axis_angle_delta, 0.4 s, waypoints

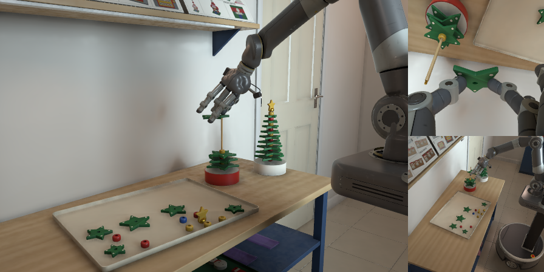R 680 85 321, 53 18 -83, -32 95 0, 33, tips 0 -27 176, 30 100 174, 0 29 178, -30 95 177. Base. Camera -318 916 482, 78 -59 -20, -60 -80 -1

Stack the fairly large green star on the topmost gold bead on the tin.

position: 4.4 -6.1 4.2; rotation: 0.01 0.02 -1.00 5.1; gripper: 1.8; thumb: 0.0 1.0 -0.3; index: 0.0 -0.4 0.2; middle: 0.0 -1.6 -0.5; ring: 0.0 -0.3 0.1
base: 0.0 0.0 0.0
